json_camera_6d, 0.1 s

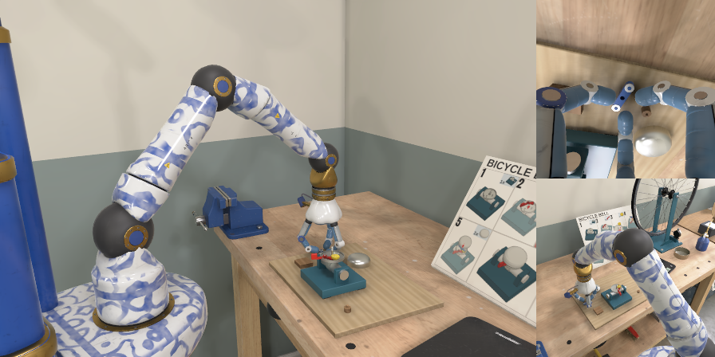R 144 191 1158, 4 96 27, 100 -5 6, 24, tips 0 -20 133, 18 10 132, -17 10 133. Base. Camera 527, -4 -96 -27
{"arm": {"position": [0.144, 0.191, 1.158], "rotation": [-0.074, -0.268, 0.961, 0.997, -0.055, 0.062], "gripper": 0.024, "thumb": [0.000, -0.020, 0.133], "index": [0.018, 0.010, 0.132], "middle": [-0.017, 0.010, 0.133]}, "base": [0.000, 0.000, 0.000]}

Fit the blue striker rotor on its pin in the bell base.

{"arm": {"position": [0.144, 0.200, 1.160], "rotation": [-0.086, -0.269, 0.959, 0.996, -0.059, 0.073], "gripper": 0.024, "thumb": [0.000, -0.021, 0.133], "index": [0.018, 0.010, 0.133], "middle": [-0.017, 0.010, 0.133]}, "base": [0.000, 0.000, 0.000]}
